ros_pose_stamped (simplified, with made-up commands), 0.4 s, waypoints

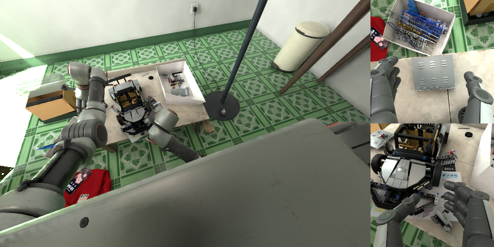R 533 20 89, 69 25 -67, 40 -91 7, 45, tips 0 -32 145, 23 30 146, 0 30 146, -23 30 146. L 729 363 77, 3 42 -91, 97 -23 -8, 126, tips 0 73 145, 23 -71 147, 0 -71 147, -23 -71 147. Base. Camera 112 -22 661, 46 -16 -87, -34 -94 0
right_pose: {position: {x: 0.5334, y: 0.0197, z: 0.0892}, orientation: {x: -0.893, y: -0.201, z: -0.400, w: 0.051}}
right_gripper: {position: 0.0451}
right_thumb: {thumb_x: 0.0000, thumb_y: -0.0325, thumb_z: 0.1450}
right_index: {index_x: 0.0230, index_y: 0.0303, index_z: 0.1463}
right_middle: {middle_x: 0.0000, middle_y: 0.0303, middle_z: 0.1463}
right_ring: {ring_x: -0.0230, ring_y: 0.0303, ring_z: 0.1463}
left_pose: {position: {x: 0.7286, y: 0.3632, z: 0.0766}, orientation: {x: -0.771, y: -0.598, z: -0.145, w: 0.162}}
left_gripper: {position: 0.1257}
left_thumb: {thumb_x: 0.0000, thumb_y: 0.0725, thumb_z: 0.1452}
left_index: {index_x: 0.0230, index_y: -0.0708, index_z: 0.1465}
left_middle: {middle_x: 0.0000, middle_y: -0.0708, middle_z: 0.1465}
left_ring: {ring_x: -0.0230, ring_y: -0.0708, ring_z: 0.1465}
base: {forward: 0.0000, left: 0.0000, turn_left: 0.000}

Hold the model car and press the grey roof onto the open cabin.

right_pose: {position: {x: 0.5323, y: 0.0208, z: 0.0384}, orientation: {x: -0.894, y: -0.200, z: -0.397, w: 0.053}}
right_gripper: {position: 0.0457}
right_thumb: {thumb_x: 0.0000, thumb_y: -0.0331, thumb_z: 0.1446}
right_index: {index_x: 0.0230, index_y: 0.0307, index_z: 0.1464}
right_middle: {middle_x: 0.0000, middle_y: 0.0307, middle_z: 0.1464}
right_ring: {ring_x: -0.0230, ring_y: 0.0307, ring_z: 0.1464}
left_pose: {position: {x: 0.7306, y: 0.3670, z: 0.0249}, orientation: {x: -0.771, y: -0.598, z: -0.145, w: 0.162}}
left_gripper: {position: 0.1259}
left_thumb: {thumb_x: 0.0000, thumb_y: 0.0726, thumb_z: 0.1454}
left_index: {index_x: 0.0230, index_y: -0.0715, index_z: 0.1473}
left_middle: {middle_x: 0.0000, middle_y: -0.0715, middle_z: 0.1473}
left_ring: {ring_x: -0.0230, ring_y: -0.0715, ring_z: 0.1473}
base: {forward: 0.0000, left: 0.0002, turn_left: 0.000}
